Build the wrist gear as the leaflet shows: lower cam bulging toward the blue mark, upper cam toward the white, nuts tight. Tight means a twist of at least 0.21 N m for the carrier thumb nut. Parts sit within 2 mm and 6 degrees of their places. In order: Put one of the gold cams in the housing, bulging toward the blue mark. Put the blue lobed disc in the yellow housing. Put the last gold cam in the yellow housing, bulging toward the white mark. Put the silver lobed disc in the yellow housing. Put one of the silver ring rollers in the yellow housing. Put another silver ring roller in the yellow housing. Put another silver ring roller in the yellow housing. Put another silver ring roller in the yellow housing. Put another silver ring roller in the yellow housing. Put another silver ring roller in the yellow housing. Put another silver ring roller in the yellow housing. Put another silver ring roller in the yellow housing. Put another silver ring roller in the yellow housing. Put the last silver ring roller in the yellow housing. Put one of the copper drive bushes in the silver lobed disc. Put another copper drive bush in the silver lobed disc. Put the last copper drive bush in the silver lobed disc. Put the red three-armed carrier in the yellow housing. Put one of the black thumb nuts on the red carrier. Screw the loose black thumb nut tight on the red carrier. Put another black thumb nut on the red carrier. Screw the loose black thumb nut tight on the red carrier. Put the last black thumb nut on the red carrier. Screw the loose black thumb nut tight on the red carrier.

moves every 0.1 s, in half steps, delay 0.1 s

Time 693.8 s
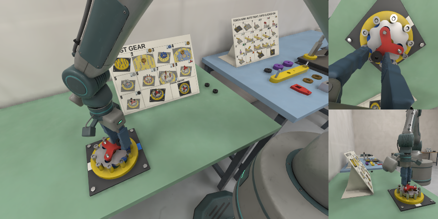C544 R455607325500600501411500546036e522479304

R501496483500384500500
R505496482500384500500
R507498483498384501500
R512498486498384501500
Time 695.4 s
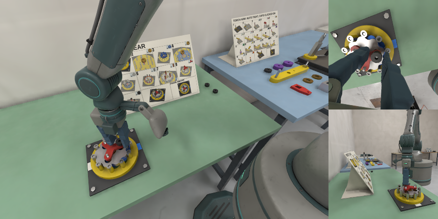C544 R462608322499600500600501494036e526475302

R499496515500384500500
R494498514500384500500
R494498513501392502500
R496498506503432501500
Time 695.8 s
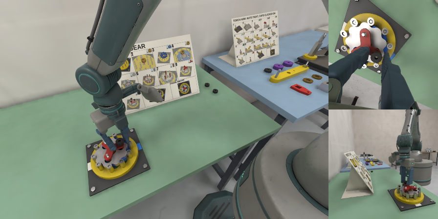C544 R461607326500600499568501573036e525476304

R501496502
R502496499500498500500
hold
hold
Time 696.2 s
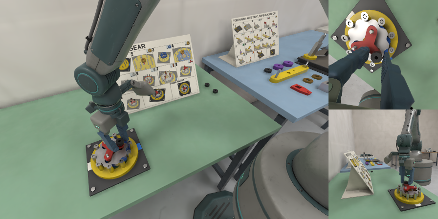C544 R460607326500600500552500585036e525477304

R501498497501500502482
R501498496
R501496496
R501496497500510500500
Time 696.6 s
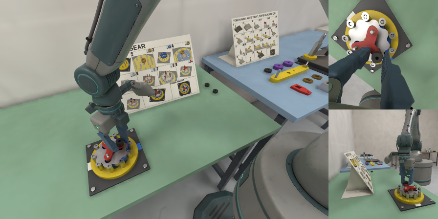C544 R460608326499600500552501585028e525477304

R507496496500550500500
R510496493500594500500
R510496491498614501500
R507496489498616501500
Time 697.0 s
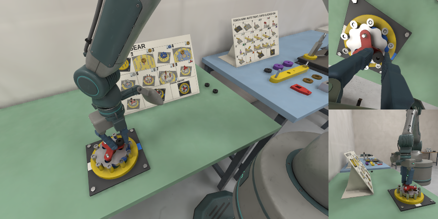C544 R461608324499600501586500551026e525476303

R505496488498616501500
R502496487498616501500
R498496488498616501500
R496496489498616501500
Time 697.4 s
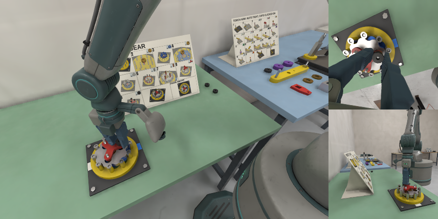C544 R461608321500600501594500466026e525476302

R493496492499616503500
R491496492499618503500
R491496497499618503500
R489496499501616502500
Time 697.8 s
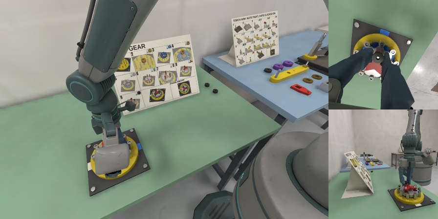C544 R459608319500600500532500405026e524476301

R490494501501616502500
R490494503501616502500
R492494507501616502500
R492494509501616502500
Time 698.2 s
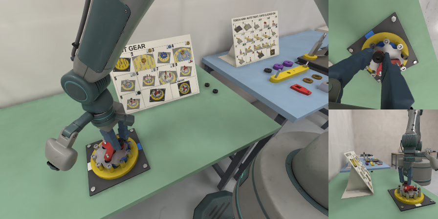C544 R456608320500600500447500415026e523478301

R495494512503616501500
R498494513503616501500
R500494515503616501500
R502494514502616499500
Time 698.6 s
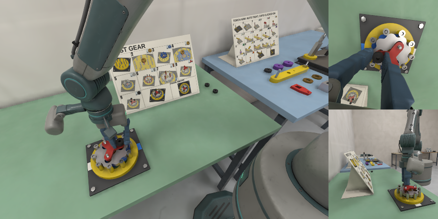C544 R455608322499600499401499487026e522479302

R506494513502616499500
R508494512502616499500
R512494511502616499500
R513494508500616500500
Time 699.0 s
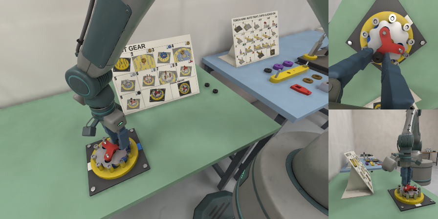C544 R456608325499600500428499569026e523479304

R514494506499616498500
R516494503499608498500
R511494501499568498500
R506494500499524498500
